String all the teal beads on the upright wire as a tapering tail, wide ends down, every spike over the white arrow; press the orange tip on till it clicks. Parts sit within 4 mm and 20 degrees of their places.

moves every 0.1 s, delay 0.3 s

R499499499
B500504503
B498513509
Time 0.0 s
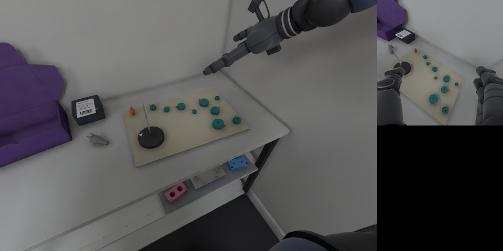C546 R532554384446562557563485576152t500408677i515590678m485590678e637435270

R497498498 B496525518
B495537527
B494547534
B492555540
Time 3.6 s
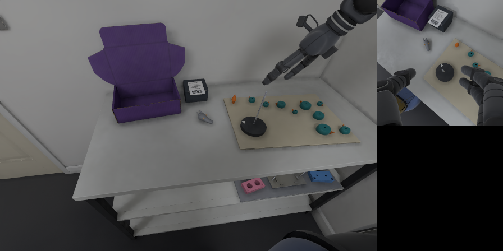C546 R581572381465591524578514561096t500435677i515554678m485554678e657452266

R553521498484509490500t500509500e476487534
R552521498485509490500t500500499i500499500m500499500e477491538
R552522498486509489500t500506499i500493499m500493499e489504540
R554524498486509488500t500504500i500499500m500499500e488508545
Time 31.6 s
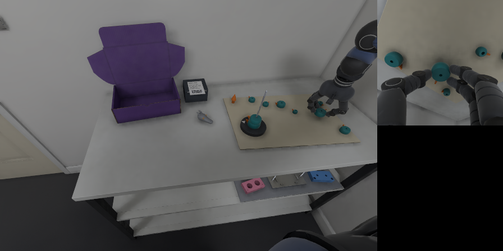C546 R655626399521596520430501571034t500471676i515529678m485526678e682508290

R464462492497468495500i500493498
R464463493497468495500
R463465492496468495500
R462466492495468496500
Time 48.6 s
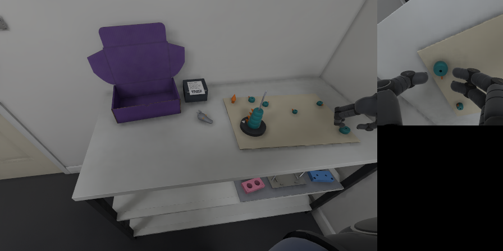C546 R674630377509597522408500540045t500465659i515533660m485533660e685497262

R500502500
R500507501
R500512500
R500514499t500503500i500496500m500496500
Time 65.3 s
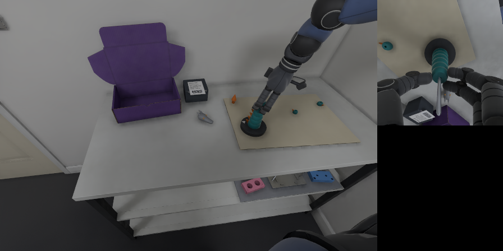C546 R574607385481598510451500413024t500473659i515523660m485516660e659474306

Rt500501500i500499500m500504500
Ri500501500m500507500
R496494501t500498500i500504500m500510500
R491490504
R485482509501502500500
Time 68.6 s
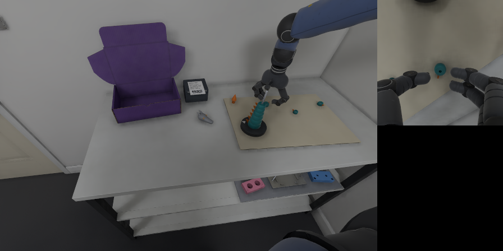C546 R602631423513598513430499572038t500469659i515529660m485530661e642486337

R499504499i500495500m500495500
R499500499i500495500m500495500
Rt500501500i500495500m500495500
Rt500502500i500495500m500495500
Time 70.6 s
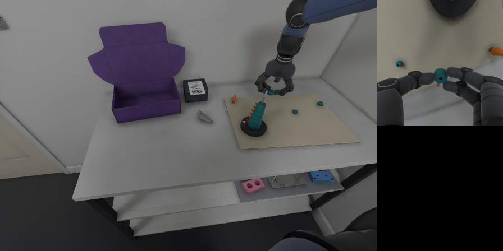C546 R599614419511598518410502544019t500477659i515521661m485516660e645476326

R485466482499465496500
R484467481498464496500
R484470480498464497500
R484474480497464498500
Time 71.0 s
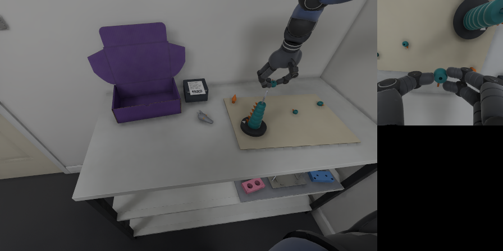C546 R593599413507597523401509493019t500477659i515521661m485516660e647467315

R483477478496464499500
R481482477495464501500
R479487475494464503500
R478495474493468504500
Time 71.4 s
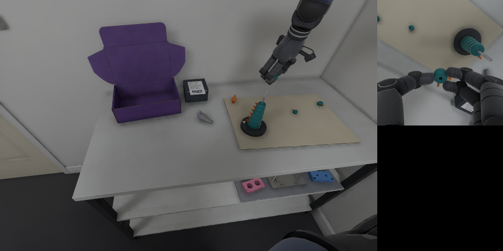C546 R587587404499598522419512442019t500477659i515521661m485516660e649460305

R478501474493473505500
R481504477495481504500
R486503483498489502500
R492501490500495501500
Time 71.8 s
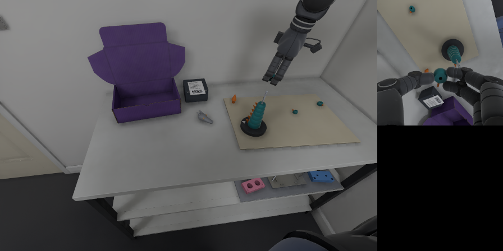C546 R578581394488599511458505409019t500477659i515521661m485516660e649458300

R496499496500498501500
hold
hold
R503502496499502500500
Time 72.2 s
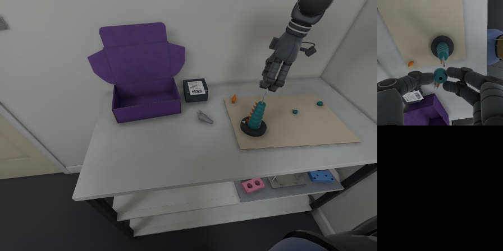C546 R572583387483598505477501403019t500477659i515521661m485516660e650458300

R506505493499504499500
R506508493
R503510495500502499500
R501510497
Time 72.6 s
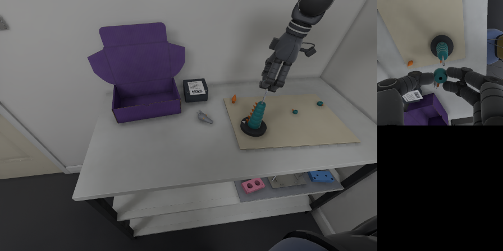C546 R572584386482598504477500403019t500477659i515521661m485516660e651459300

R499511499
R499517499500500499500
R499523498
R500525498
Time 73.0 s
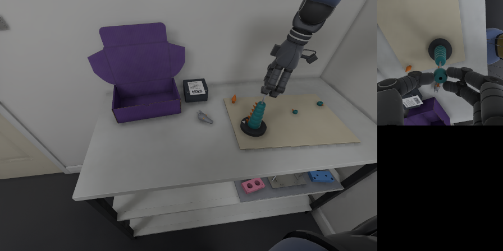C546 R574588385484599504473499404019t500477659i515521661m485516660e652461300

R500522499
R499516499
R499509499
R499503498
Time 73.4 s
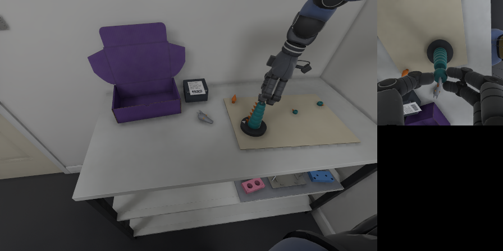C546 R574598385485599503473499404019t500477659i515521660m485516660e652464305

hold
hold
hold
R499499499
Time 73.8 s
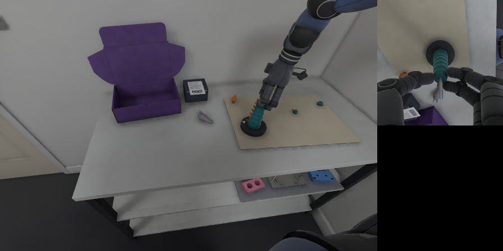C546 R574603385484599504474499404019t500477659i515521660m485516659e652466308

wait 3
Rt500504499
Rt500502499i500498499m500499499
Rt500499500i500501500m500501500
Rt500498500i500502500m500502500
Rt500497500i500503500m500503500
hold
Ri500501500
Rt500501500m500504500
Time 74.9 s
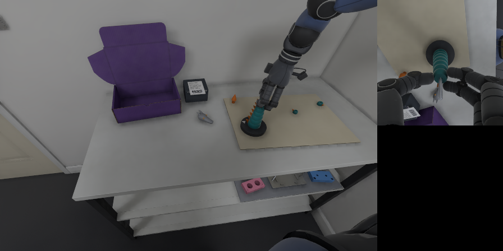C546 R574603385484599504473499404021t500476659i515522660m485517659e652466308

R500497499t500499500i500501500m500505501
R504494498t500496500i500504500m500508501
R509490497t500496500
R520484496501502499500
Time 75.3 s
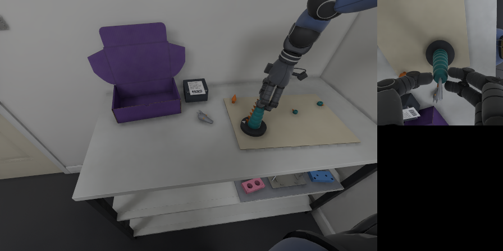C546 R574603385484599504473499404025t500475659i515524660m485521659e652466308

R532480498502505498500i500501500
R541489506505511495500
R546502515508518493500
R549512521509521493500
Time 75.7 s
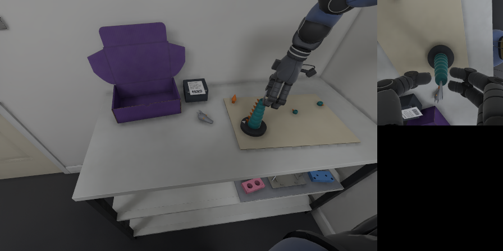C546 R581598384485599505471501404034t500471658i515528660m485527660e655466302

R550515522508522494500
R552515522508523495500
R551515523508523497500
R552516523506523499500
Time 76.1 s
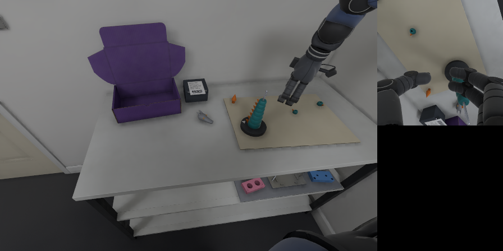C546 R601600391495598518449513415034t500471659i515528660m485528660e662469294

R553516523505523500500
R552516523504522502500
R552517523502522503500
R553518524500522505500e508523510
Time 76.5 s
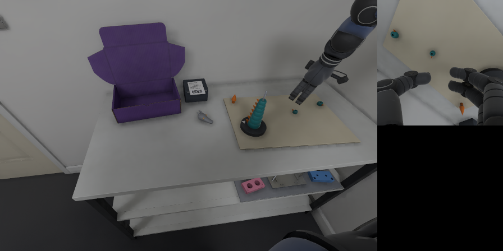C546 R624607402504596526424520438034t500471659i515528660m485528660e668478292

R553518524499522506500
R553518524498522506500
R552518524496522507500
R546518521495520507500
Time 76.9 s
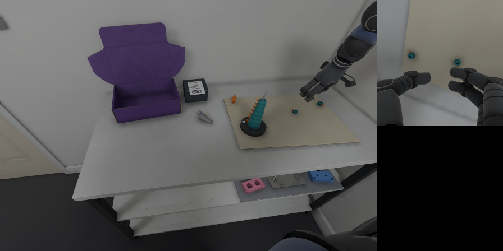C546 R647615412506597525407514466034t500471659i515528660m485528660e672487294

R538519517495517506500
R525518510497512503500
R510516503500507501500
R501509499
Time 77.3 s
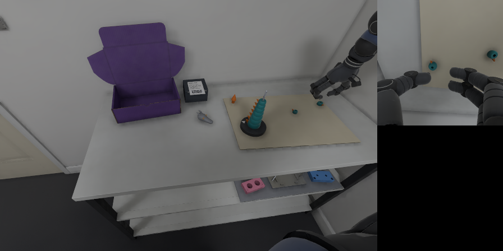C546 R667624421501599517400502495034t500471659i515528660m485528660e672496303

hold
hold
hold
R498503500
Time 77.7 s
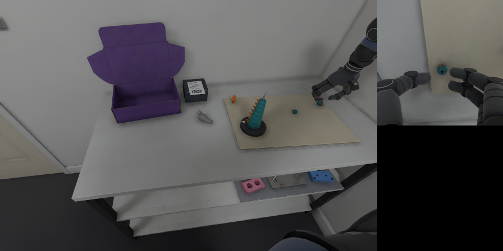C546 R672630423500599515400499504034t500471659i515528660m485528660e671500307

R498507500
R498511500
R498513499t500505500i500496500m500495500
R499512499t500506500i500495500
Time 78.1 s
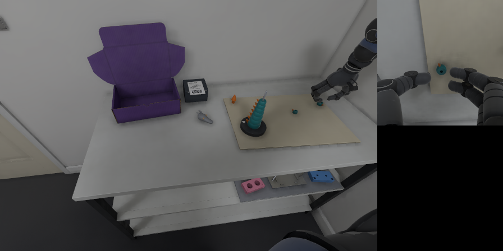C546 R672631423500599516400500504034t500471659i515528660m485528660e672501308

R499509499i500495500m500495500
Rt500503500i500495500m500495500
R499499498t500502500i500495500m500495500
Rt500502500i500495500m500495500
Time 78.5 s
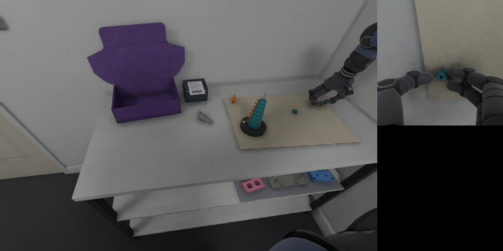C546 R672637424500599515400500504026t500475659i515524660m485524660e671503310

R499498499t500503500i500495500m500495500
Rt500504500i500495500m500495500
Rt500499500i500500499m500495500
Rt500500499i500499499m500499499
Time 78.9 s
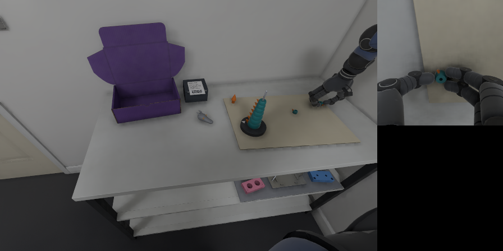C546 R672638424500599516400500504018t500478659i515519660m485518660e672504310

Rt500502498i500498498m500498498
R500497499t500504498
R499490499i500497500
R498481498i500497499m500498499
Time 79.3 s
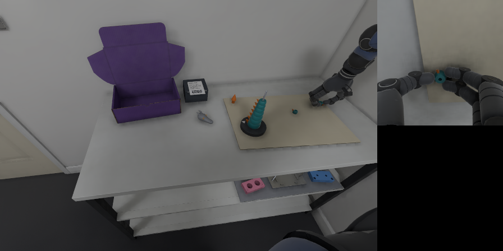C546 R672638424500599516400500504016t500478659i515517660m485515661e671504310

R496468497500496498500
R492458495501489497500
R483458492502478494500i500496498
R475465488503468492500t500504499m500497498
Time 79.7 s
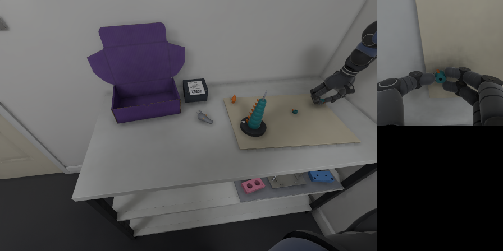C546 R671633423501599516400500504015t500479658i515517660m485516660e671502309

R471470487502463490500m500496498
R471472486502462489500t500504498
R471473486501462489500i500495498
R470473485500462489500
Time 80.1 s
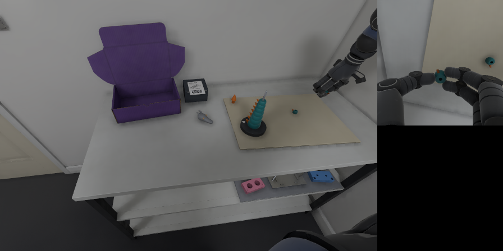C546 R663617420504598520406510467015t500479658i515517660m485516660e671492302

R470474485499462488500
R469476485498462488500
R468477485497462489500
R469478485496462489500e475469499
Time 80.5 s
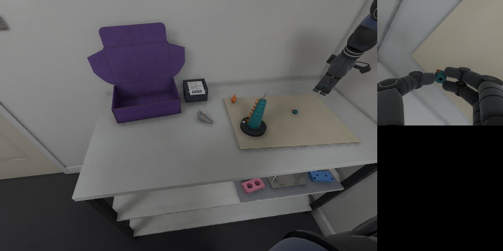C546 R651606415508597525442525423015t500479658i515517660m485516660e666477296

R469478485495462489500
R467479485494462489500e476474501
R467480485494462489500e489488500
R468482485493462490500e499499500
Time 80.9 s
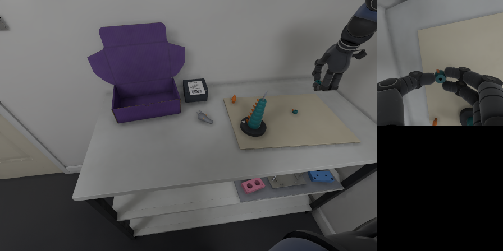C546 R638597409511596526498526404015t500479658i515517660m485516660e656462294

R468484485492462491500e499500503
R467485485491462491500e499503506
R465486485490462492500e498503509
R466488485489462493500e496503512
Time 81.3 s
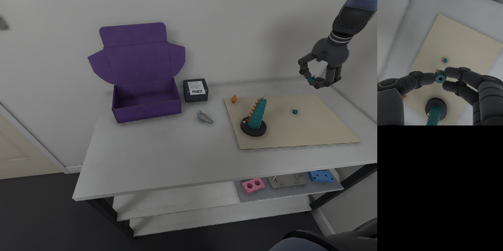C546 R625589403513596523554513417015t500479658i515517660m485516660e649454293

R466489484488462494500e498506516
R465491484487462495500e493503517
R465492485486461496500e491504521
R465493485485462498500e487502522
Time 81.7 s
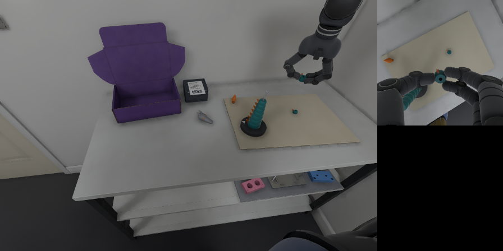C546 R610585397514598517591494459015t500479658i515517660m485516660e648453295

R464496484485463500500e490506525
R464498484485464502500t500504499i500495497e487505526
R464500484485466503500e480499524
R466502485487470503500e477496522
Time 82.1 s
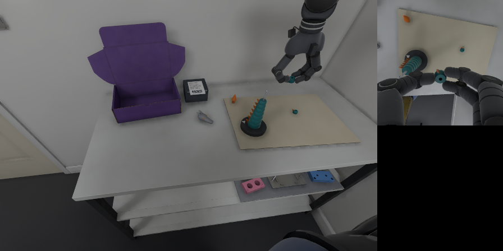C546 R595582390513599504598487518015t500479658i515517660m485516660e643453302

R472503488491479503500e489504519
R481502492496488502500e503513515
R491501495e507513509
R497500497499499501500
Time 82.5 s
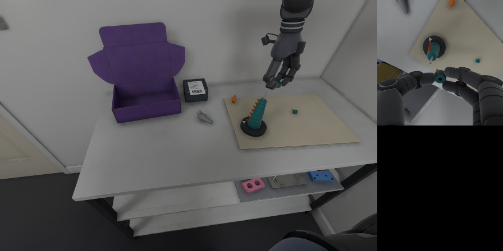C546 R581583384512599490578497563015t500479659i515517660m485515660e635452312

hold
hold
hold
hold
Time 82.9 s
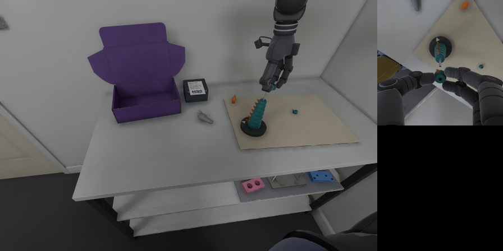C546 R577584382511599489573500568015t500479659i515517660m485515660e635455315

R496502502502501501500
R493506505503501501500
R494509505503500501500
R496510502
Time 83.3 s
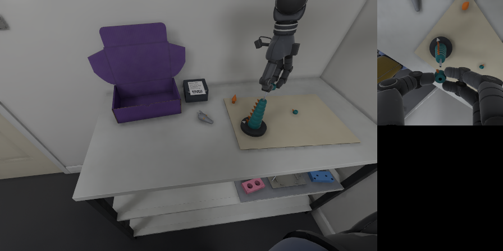C546 R577584382510599489574500568015t500479659i515517660m485515660e636455315

R497512499501500501500
R498513499
R499517499
R499521499t500503499i500496497m500498499
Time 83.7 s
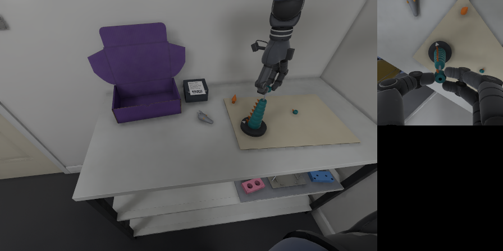C546 R575589384509599492574499567015t500479659i515517660m485515660e636457317

R499519499
R499512499
hold
R499500498
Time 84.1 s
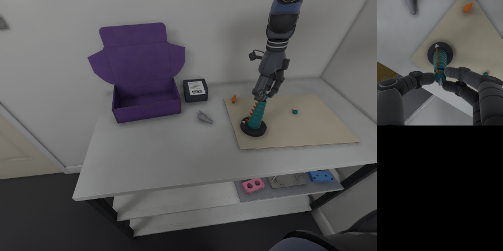C546 R575597384509599492574499567015t500479659i515517660m485515660e636461321

hold
Ri500495498m500497499
R499499499t500504499
hold
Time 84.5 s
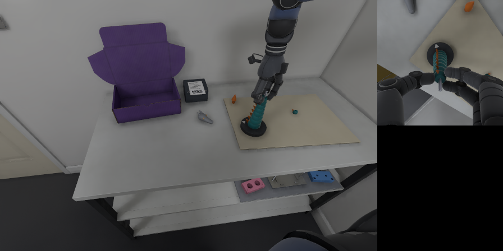C546 R575599384509599492574499567015t500479659i515517659m485516660e637462322

Rt500504498
hold
Rt500503499
Rt500501499i500498499m500499499
Rt500499500i500501500m500501500
Rt500498500i500502500m500502500
Rt500497500i500503500m500503500
hold
Rm500502500
Rt500501500m500503500
Rt500500501i500502500m500504500
R502495496t500497500i500505500m500506500
R506491492i500505501m500505500
R514484486502501500500
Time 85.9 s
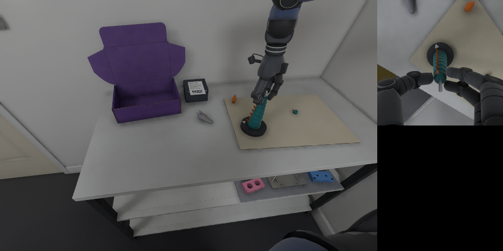C546 R575599384509599492574499567021t500476658i515520659m485519660e637462322

R522479483503501499500
R528487490508504499500
R532500502513507499500
R537513513517509499500
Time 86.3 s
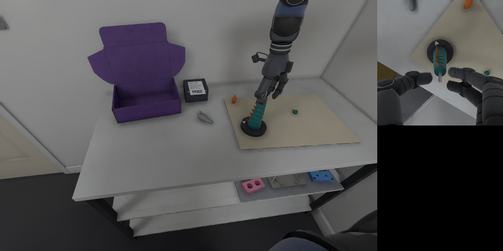C546 R578596381509599493574498567029t500473658i515525660m485525660e641462317

R539522521518511500500e542539480
R541526525515513501500e542546484
R542528526512513503500
R542528527508513504500
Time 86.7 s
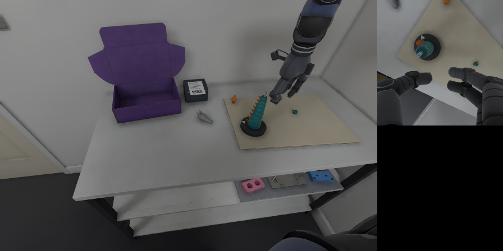C546 R592595382509599510580487559030t500473658i515525660m485525660e655468304

R541529526503513505500
R541530527499513506500
R542531527495513507500
R537530524493512507500
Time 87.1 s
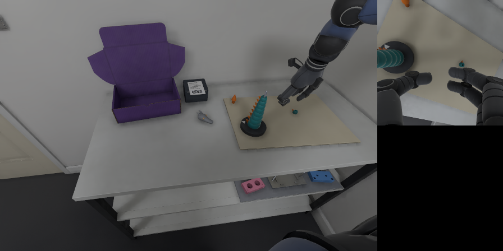C546 R610608394508597524590483540030t500473658i515525660m485525660e670486298

R531529520493511506500
R518524512496508504500
R508518504499504502500e502515508
R501509499
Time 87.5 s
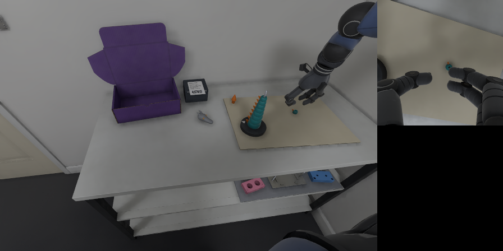C546 R627622405501599516597495523030t500473658i515525660m485525660e673496301

hold
hold
hold
hold
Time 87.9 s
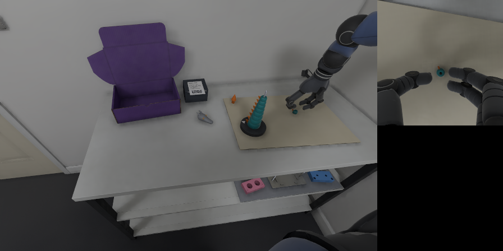C546 R632630408498599512599500516030t500473658i515525660m485525660e673501305

R500503499
R500507499
R500511499
R499513499t500506500i500496500m500496500
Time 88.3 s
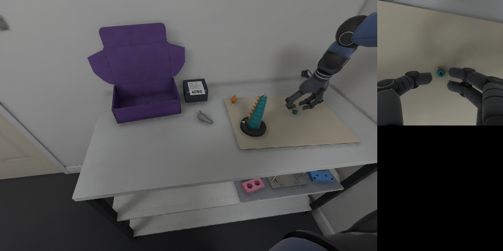C546 R632630408498599512599500516030t500473658i515525660m485525660e673501305

R499512499t500507500i500495500m500495500
R500508499501501500500i500495500m500495500
R500504499i500495500m500495500
Rt500502500i500495500m500495500
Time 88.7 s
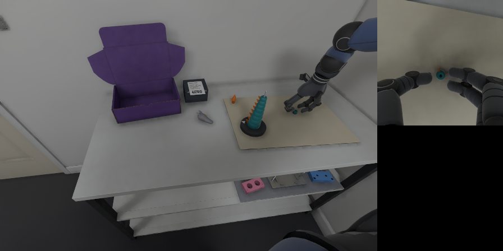C546 R632636408498599512599500516028t500474658i515525660m485525660e673502307

Rt500502500i500495500m500495500
Rt500503500i500495500m500495500
Rt500503500i500495500m500495500
Rt500501500i500495500m500498500
